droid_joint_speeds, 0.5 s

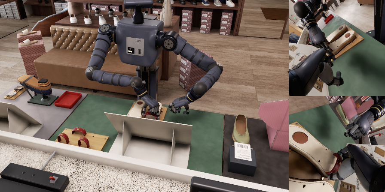R joints 61 -2 -84 86 53 -57 -11, 427 219 75, 24 0 -97, -6 100 -1, 53, tips 16 -1 125, 16 89 128, 6 45 63, -10 43 56, -22 42 51. L joints -2 64 3 104 100 -86 -74, 385 374 99, 0 0 -100, -8 100 0, 27, tips 17 -18 106, 16 -77 107, 6 -43 74, -10 -40 66, -21 -39 59. Torso joints 732. Camera 1548 599 988, -78 -30 -55, -34 94 -1

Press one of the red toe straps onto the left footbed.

[0.03, -0.01, -0.14, -0.09, 0.04, 0.15, 0.03, 0.59, 0.000, 0.000, 0.000, 0.000, 0.000, 0.000, 0.000, 0.000, 0.000, 0.000, 0.000, 0.000, 0.000, 0.000, 0.000, 0.03, -0.01, -0.03, -0.03, 0.00, -0.01, -0.02, 0.71, 0.000, 0.000, 0.000, 0.000, 0.000, 0.000, 0.000, 0.000, 0.000, 0.000, 0.000, 0.000, 0.000, 0.000, 0.000, 0.002]
